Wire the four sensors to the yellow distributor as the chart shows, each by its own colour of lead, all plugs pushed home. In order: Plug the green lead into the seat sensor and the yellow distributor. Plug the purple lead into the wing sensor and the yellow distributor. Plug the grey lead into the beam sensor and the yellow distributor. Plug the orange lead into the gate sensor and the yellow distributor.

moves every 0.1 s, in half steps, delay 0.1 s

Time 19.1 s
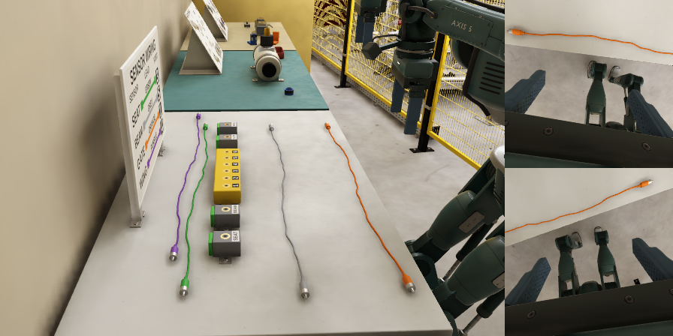C527 R575565551501600500506500600110e611523616 L578582463500600500505500600110e619539401

hold
B504501501
B514502504
B528504507
B541506510
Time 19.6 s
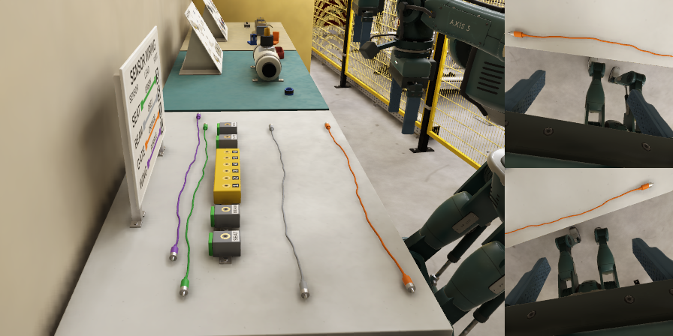C527 R571565550500600500505500600110e609523616 L575582462500600500504500600110e617539400

B552507513
B559508515
B562509516
B561509516
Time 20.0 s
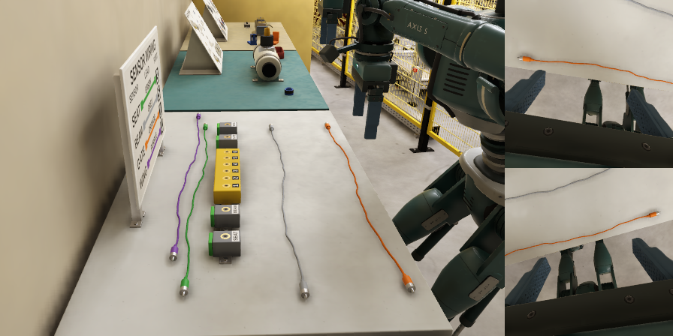C527 R547565544501600500501500600110e584523612 L554582456500600500500500600110e601539397

B557509515
B550507513
B540506510
B527504507
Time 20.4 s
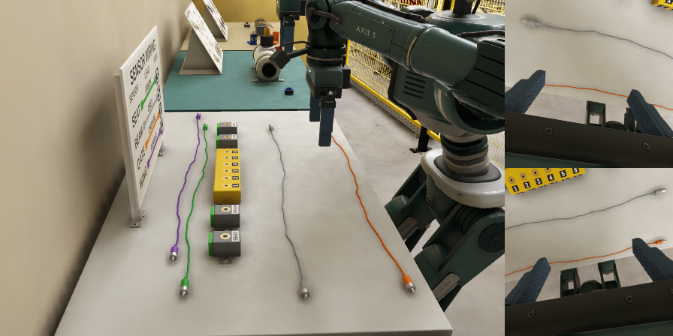C527 R522565536501600500497500600110e556523605 L533582449500600500496500600110e581539391

B513502504
hold
hold
hold
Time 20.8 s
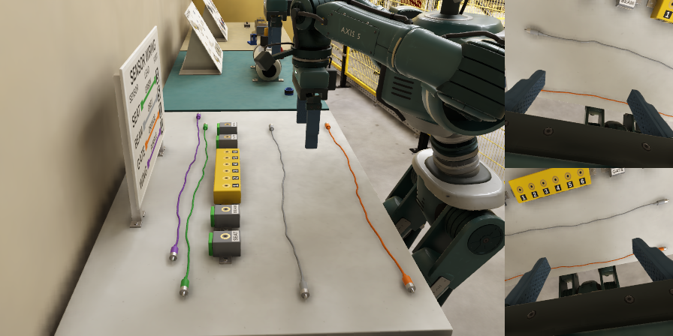C527 R517565535501600500496500600110e547523603 L529582447500600500495500600110e575539389

hold
hold
hold
R497502501493504497500 L496502500500504500500
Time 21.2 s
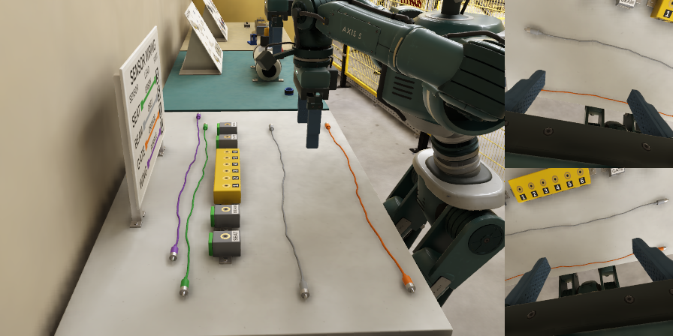C527 R517565535501600500496500600110e547523603 L529582447500600500495500600110e576539389

R490506502485508493500 L492504498497506501500
R482512505478512490500 L487508500496510500500
R477512507472516489494 L483510499496514500494
R472514509465524486500 L477512498494516499500
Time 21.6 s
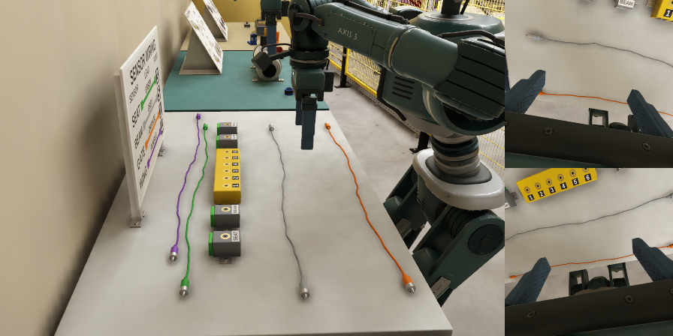C527 R514567535506599488503512599110e547526606 L527583447500600498501502600110e574539390

R465516510459528483491 L473512496493520501489
R457518513455532484500 L470514497491522500500
R450518517452538485490 L468516498492524498491
R444516521451542486500e526552554 L468518498492524498500
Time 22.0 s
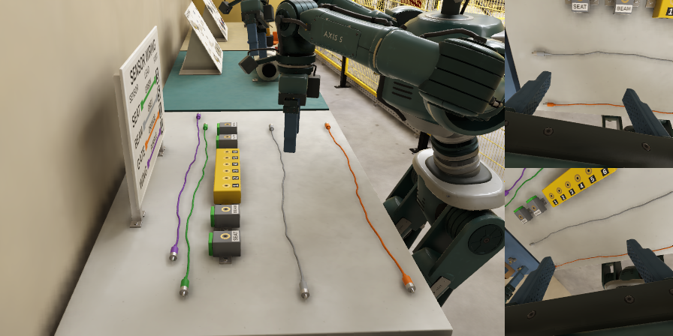C527 R506570538510589456527540588092e548537616 L521586446499600493516507598092e570539392

R440514525453544487488e528548548 L469518497491524500488
R436514528455546488500e530550545 L469516497491524500500
R435516532455546488487e530550540 L466516498492524498487
R430514536457548489500 L466516498492524498500
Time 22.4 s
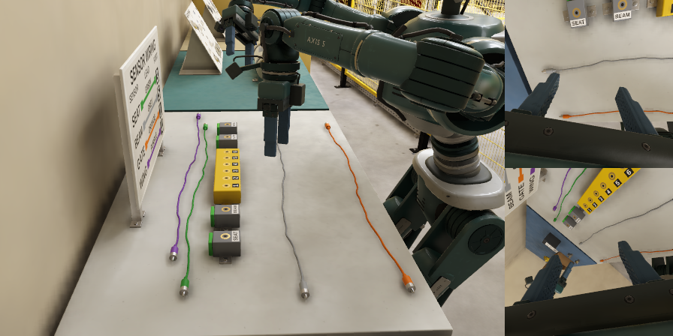C527 R493574544497569427556561556071e554548627 L514590446498599486533513593071e565540396

R429514540460550491487 L468518498490524498488
R427514543462552491500 L469518497490524498500
R425514547462552491489 L469516497491526496489
R426514550462554491500 L469516497491524496500
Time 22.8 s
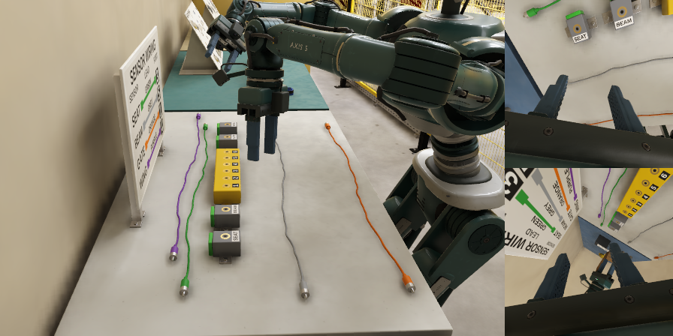C527 R478577553471546416573567512050e560557633 L507593445498598480550519585051e560540400

R426514550464554492493 L468518498491524496493
R428514551464554492500 L468518498491524496500e479498521
R428514551464556492497 L469518497491524496497
R431514550466556493500 L469516497491524496500
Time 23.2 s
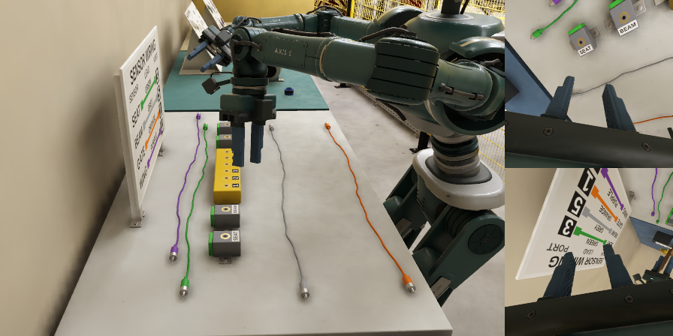C527 R462580564441527424572559464035e564563636 L500597444497596474565522573036e555541405

R434514547466554493500 L469518497492524494500
R439516542463554494500 L469520497492522494500
R442518539463554494500 L469520497490522493500
R448520536462554491500 L468518498490524493500
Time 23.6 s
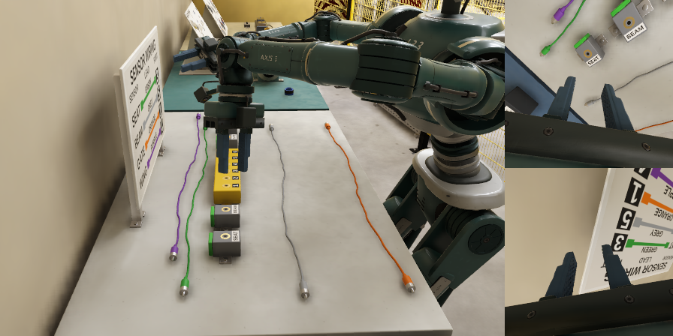C527 R449584574415513449552541425035e563567636 L493601444497595468577523559036e550542409

R452518533462554491500e469506477 L470518499490524493500
R461522528463554490500 L469520497492524494500
R468528527463552490500 L469520497492522494500
R474530523463552490500 L470520497490522493500
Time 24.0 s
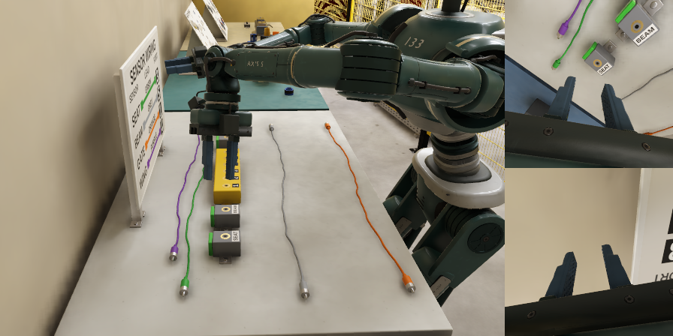C527 R440588582402510483519515403035e558568631 L487605443495592462588522543036e546543414

R482534520464554488500 L470518499491524491500
R492538518465554486500 L470520497491522491500
R501542518465554484500 L471522496489522491500
R508546517467554480500 L470522497489522491500
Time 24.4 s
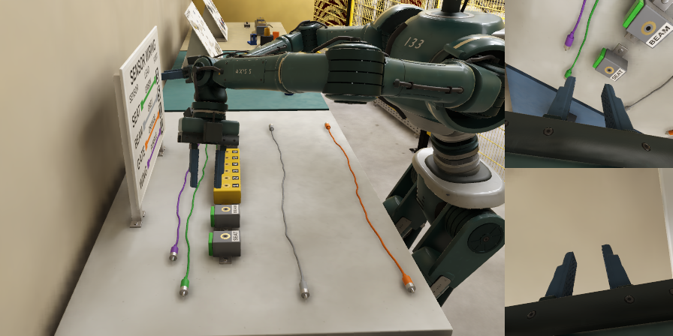C527 R437596587403518518480488403035e550572624 L480609443495590456595518526036e542546420

R517552515468554479500 L470522497491522491500
R528554511471554478500 L472522498491522491500
R535556510472552474500e468508454 L473524496490522489500
R541554506473550472500 L475524497490520489500e487514534
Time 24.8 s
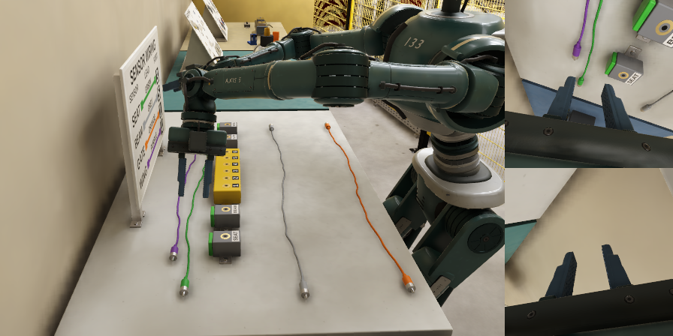C527 R442607589421540547441474423035e542576614 L474614442494587451599512509036e538549426

R545550503476546471500 L478524499492518490500
R547546499478542472500 L480520500493518492500
R547544498482538472500 L486522498493516492500
R546538495484534473500 L487522499493514492500
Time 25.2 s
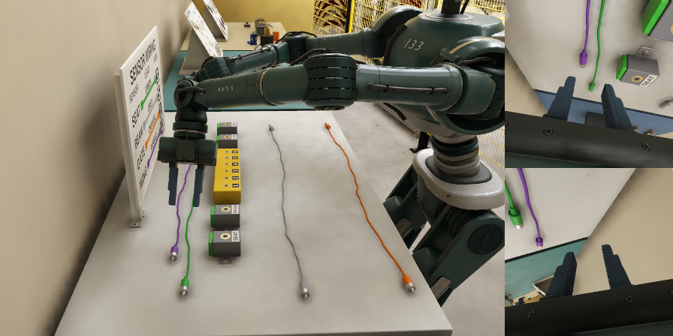C527 R452618590450562560415478452035e537577606 L470619442493584446600505495036e535553433

R545532494485530475500 L487520499494512493500
R540526494486526478500 L491520500495508496500
R536524494488522479500 L494522499
R531520495489518482500 L496522500
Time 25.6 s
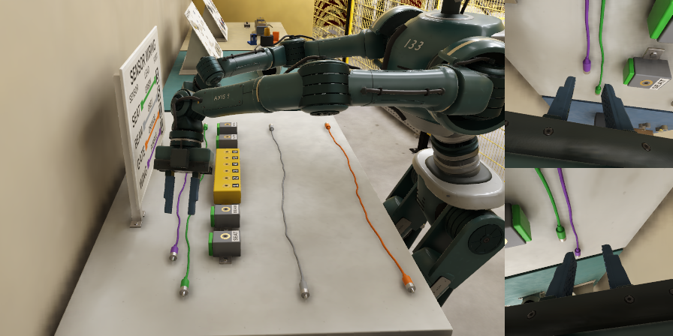C527 R461624588475576560404490473035e535579601 L467623441493582443599500488036e534557437

R527516495490514484500 L498518499
R520510494492512488500 L500514500
R515508496495510491500 L500510500
R508504497 L500506500
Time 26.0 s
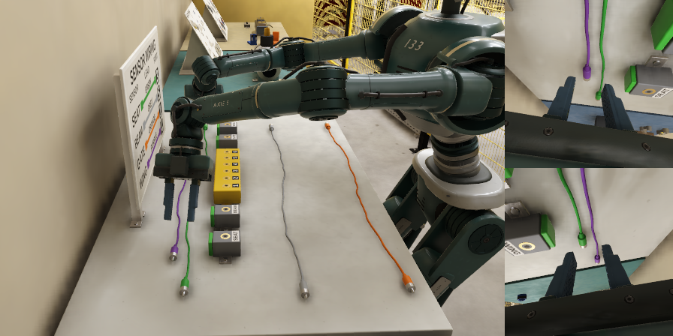C527 R466627587489581557401499483035e534580598 L467627441493582443599500488036e533559438

R503502499499502497500
R502500501
hold
L501502498
L500508491
